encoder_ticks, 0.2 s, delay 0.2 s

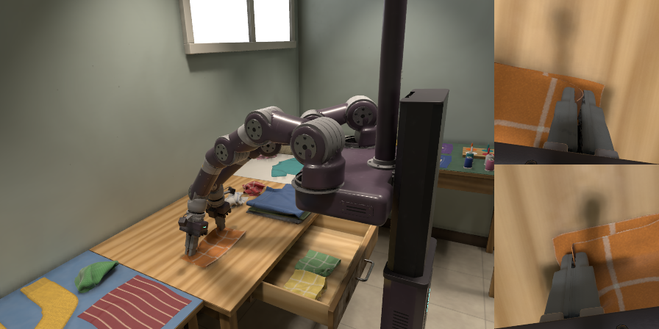R joints -23 103 -5 33 -14 50 -59, 569 -20 807, 7 -17 -98, -100 -2 -6, 2. L joints -9 81 28 34 -29 40 -57, 560 181 807, 6 31 -95, 100 1 7, 8. Torso joints 849. Base. Camera -225 917 1485, 53 -78 -32, -84 -54 -7
1788,3220,1997,2418,1891,2617,1380,2,1945,2970,2364,2430,1716,2507,1399,8,849,0,0,2048

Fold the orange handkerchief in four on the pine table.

1788,3211,2005,2428,1881,2596,1391,12,1945,2964,2375,2431,1704,2491,1414,23,849,0,0,2048
